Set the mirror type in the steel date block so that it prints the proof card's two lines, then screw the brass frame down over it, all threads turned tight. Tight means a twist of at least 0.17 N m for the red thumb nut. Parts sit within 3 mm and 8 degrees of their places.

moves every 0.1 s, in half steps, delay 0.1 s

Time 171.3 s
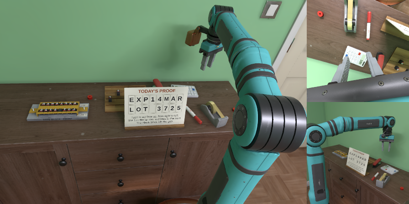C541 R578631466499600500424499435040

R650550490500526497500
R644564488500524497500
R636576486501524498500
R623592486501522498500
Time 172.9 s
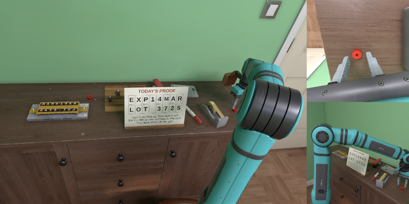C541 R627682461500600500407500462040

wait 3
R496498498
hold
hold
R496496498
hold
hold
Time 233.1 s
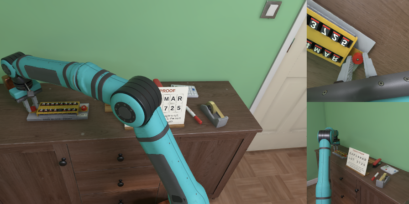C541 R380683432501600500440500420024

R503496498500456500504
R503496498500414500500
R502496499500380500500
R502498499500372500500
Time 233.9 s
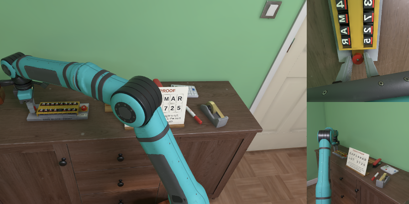C541 R380683432500600501532500405028

R501496498500456500500
R501496498499538502494
R501496499499600501500
R501496498500624500500
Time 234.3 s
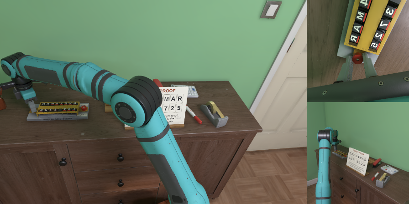C541 R380682432500600500557500418024

R503496499500630500500
R503496499500630500496
R502496498500630500500
R502496498500614500500
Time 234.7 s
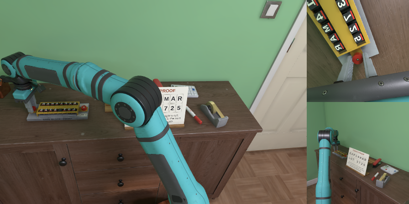C541 R380683432500600500484500401024

R501496498500544500500
R501496497500462500510
R503496496500400500504
R502496499500376500500
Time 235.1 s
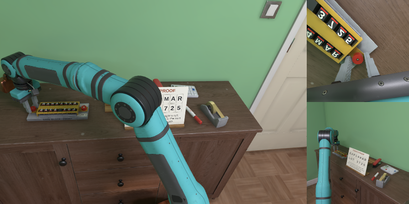C541 R380682432500600500466500406034

R502498500500370500500
R502498500500370500500
R502498498500370500500
R503496499500386500500
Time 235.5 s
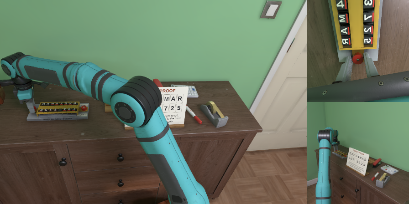C541 R380683432500600500541500409028

R501496498500456500500
R501496498500538500494
R501496499500600500500
R501496498500624500500
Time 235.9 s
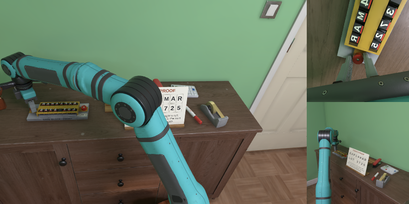C541 R380683432500600500557500418024

R501496498500630500497
R503496499499630502500
R502496498502630502500
R502496498502616502500
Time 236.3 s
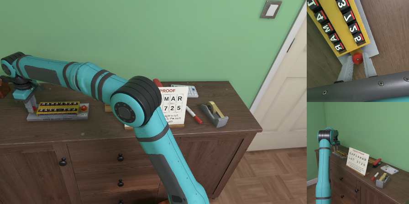C541 R380683432500600500485500401023

R501496498500544500500
R501496497500462500505
R501496497500398500500
R501496497500376500500
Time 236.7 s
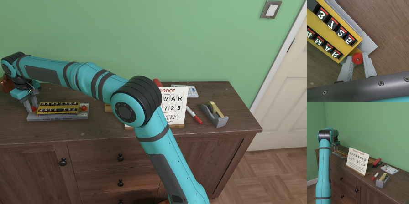C541 R380683432500600500466500406023

R501496498500370500500
R502496498500370500500
R502496498500370500500
R503496499500386500500
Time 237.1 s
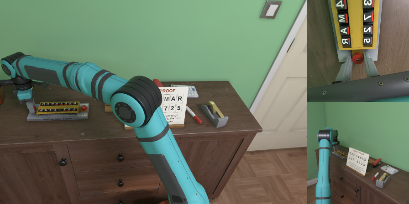C541 R380682432500600500541500409028

R503498499500456500500
R501498498500538500493
R501498499500600500500
R501496498500624500500
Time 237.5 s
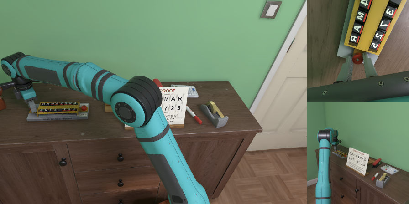C541 R380683432500600500557500418024

R501496498500630500500
R503496499500630500497
R502496498500630500497
R502496498502616500497
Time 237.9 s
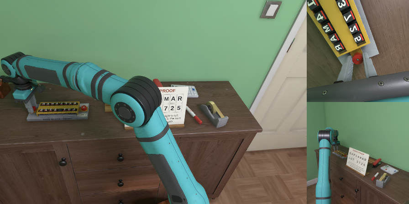C541 R380683432501600500485500401024

R501496498500544502497
R501496497501462502504
R501496497500398500500
R501496497500376500500
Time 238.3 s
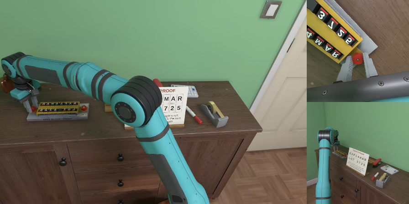C541 R380683432500600500466500406028

R502496500500370500500
R502496500500370500500
R502496498500370500500
R503498499500386500500
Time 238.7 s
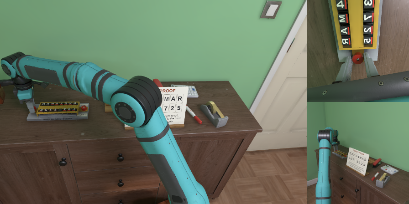C541 R380682432500600500541500409028

R501498498500458500500
R501496498500538500493
R501496499500600500500
R501496498500624500500
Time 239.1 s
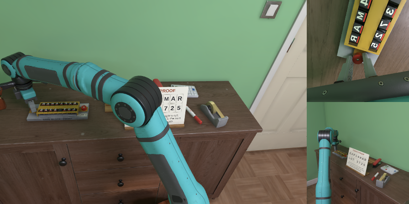C541 R380683432500600500563500423023

R503496499500630500500
R503496499500630500500
R502496498502630500500
R502496498502622500500
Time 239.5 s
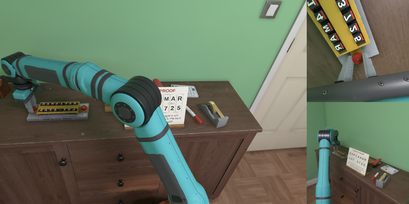C541 R380683432501600500484500401023

R501496498500586502500
R501496497500544500500
hold
hold
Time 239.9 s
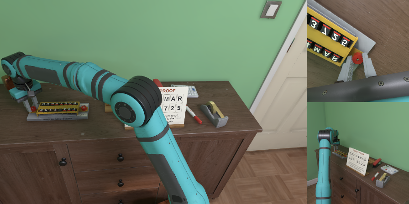C541 R380683432500600500441500419023

hold
R503496498501458502505
R503496498501414502500
R502496499500382500500
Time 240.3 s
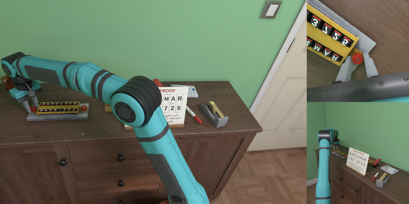C541 R380683432500600500450500413028

R502496499500372500500
R500498500500372500500
R502496498500370500500
R502496498500372500500
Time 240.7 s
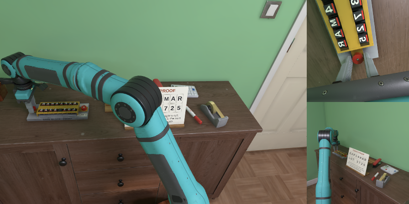C541 R380683432500600500523500403028

R503496499500386500500
R501498498500456500500
R501498498500538500494
R501498499500600500500
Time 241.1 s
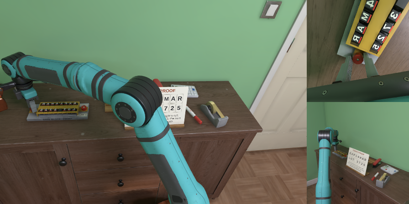C541 R380683432500600500568500427028

R501496498500624500500
R503496499500630500500
R503496499500630500500
R502496498500630500497
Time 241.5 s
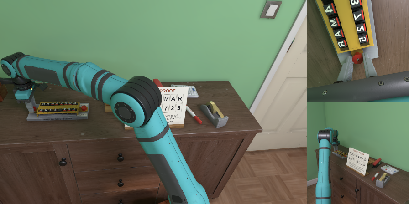C541 R380683432500600500513500401024

R502496498500614500497
R501496498500544500497
R501496497501462502504
R501496497501400502500
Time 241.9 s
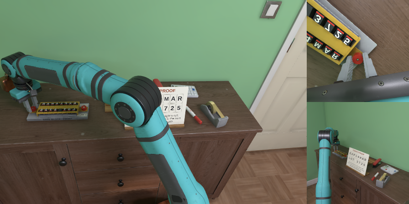C541 R380683432501600500451500413024

R501496497500376500500
R502496499500370500500
R502496500500370500500
R502496498500370500500
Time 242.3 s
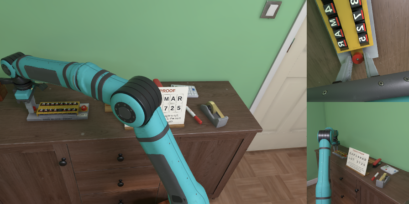C541 R380683432500600500513500401028

R503496499500386500500
R501498498500456500500
R501498498500538500493
R501496499500600500500
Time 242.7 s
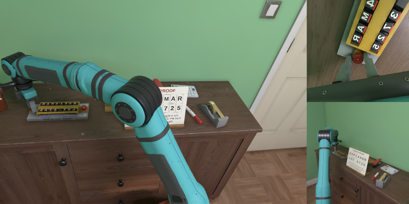C541 R380683432500600500568500427027

R501496498500624500500
R501496498500630500500
R503496499502630501500
R502496498502630500500
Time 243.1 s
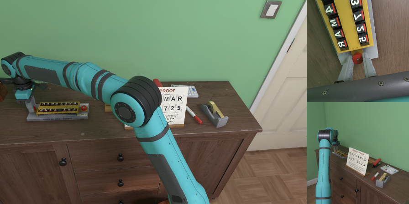C541 R380683432501600500504500400023

R502496498502616500500
R501496498500544500500
R501496497501462502505
R501496497501398502500
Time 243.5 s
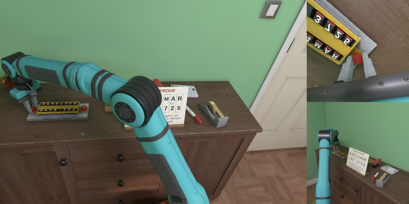C541 R380683432501600500454500411023

R502496499500376500500
R502496500500370500500
R502498500500372500500
R502496498500370500500
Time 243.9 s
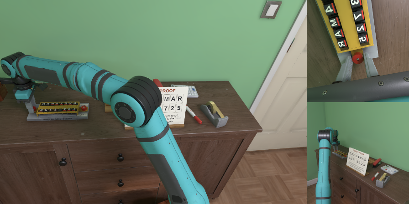C541 R380682432500600500513500401028

R503496499500386500500
R501496498500456500500
R501498498500538500494
R501498499500600500500
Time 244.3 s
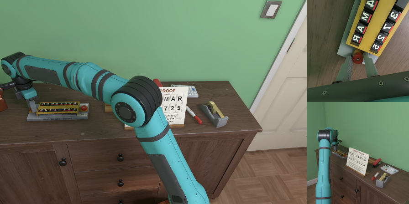C541 R380682432500600500570500429028

R501498498500624500500
R501498498500630500500
R503498499500630500496
R502498498500630500500
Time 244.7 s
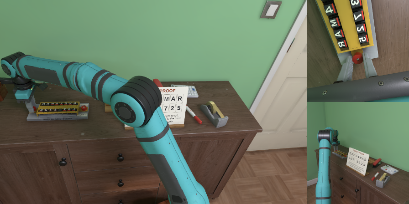C541 R380682432501600500504500400024

R502498498500614500500
R501496498500544500500
R501496497500462500510
R501496497501400502504
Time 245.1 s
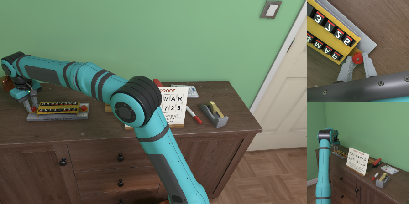C541 R380682432500600500451500413024

R501496497501376502500
R502496500500370500500
R502496500500370500500
R502498500500370500500
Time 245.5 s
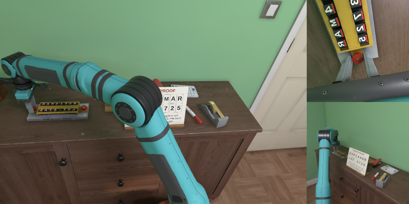C541 R380682432500600500523500403028

R503498499500386500500
R502496497500456500500
R501496498500538500493
R501496499500600500500
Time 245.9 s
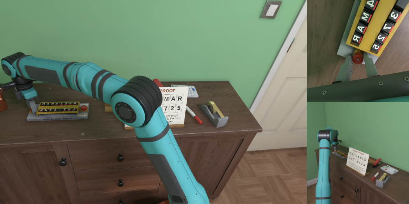C541 R380683432500600500568500427026

R501496498500624500500
R503496499500630500500
R503496499500630500500
R502496498500630500500
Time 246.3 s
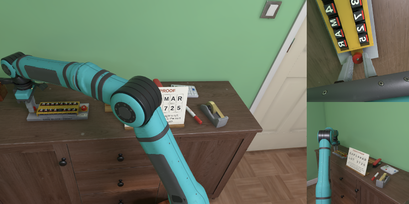C541 R380683432500600500504500400023

R502496498500622500500
R501496498502586500500
R501496497502546499500
hold
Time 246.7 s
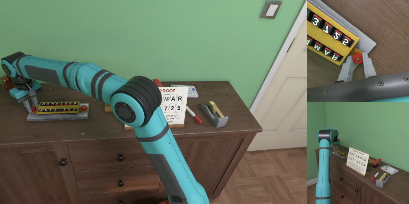C541 R380683432501600500443500418023

hold
hold
R503496498500456500505
R503496498500414500500
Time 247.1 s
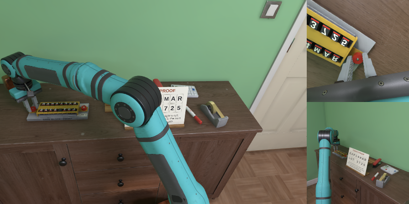C541 R380683432501600500441501419023

R502496499500380500500
R502498499500372500500
R502498500500372500500
R502498498500372500500
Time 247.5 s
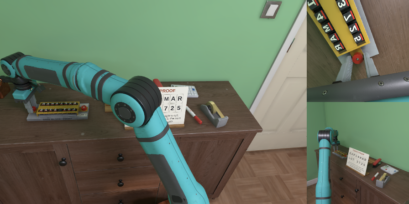C541 R380683432501600501504501400028

R502496498500372500500
R501496498500384500500
R501496498499456502500
R501496498499538502494
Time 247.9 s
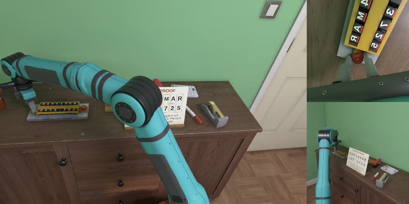C541 R380683432500600501569501428028

R501496499499600501500
R503496500500624500500
R503496499500630500500
R503496499500630500497
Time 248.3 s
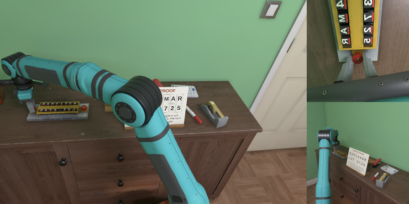C541 R380683432500600500532500405024

R502496498500630500500
R502496498500614500500
R501496498500544500500
R503496497500462500504
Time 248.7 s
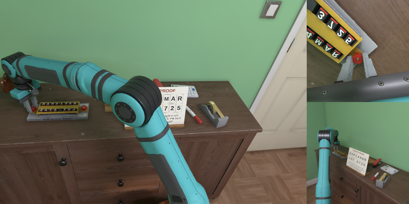C541 R380683432500600500453500412024

R503496496500400500500
R501496497500376500500
R502496500500370500500
R502498500500370500500
